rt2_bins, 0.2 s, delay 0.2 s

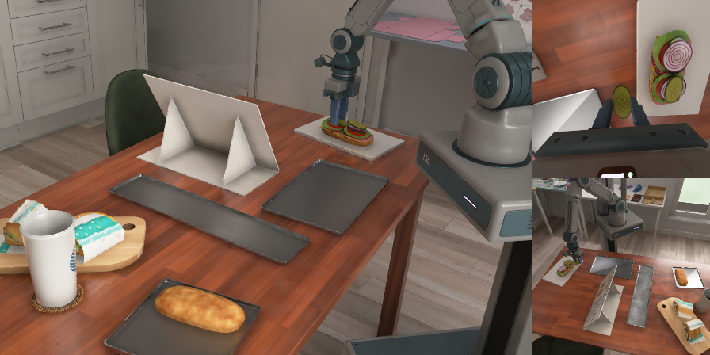R 254 -451 114, 1 1 -100, -78 -63 -1, 32. Base. Camera 800 1058 717, -20 -87 -45, -98 20 5

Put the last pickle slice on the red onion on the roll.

0 115 94 123 129 128 124 183 128 128 128
